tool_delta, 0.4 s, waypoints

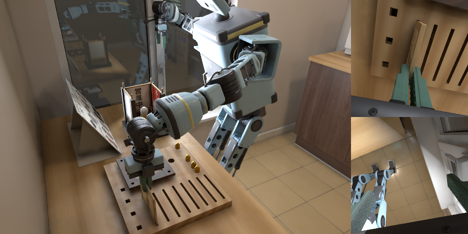R -92 411 1637, 0 100 0, -31 0 95, 110. L -101 616 636, 1 100 0, 90 -1 44, 5. Base. Camera 757, -1 49 87, 100 1 0

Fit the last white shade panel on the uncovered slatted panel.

R500500500 L502504463501500499495 B500500500
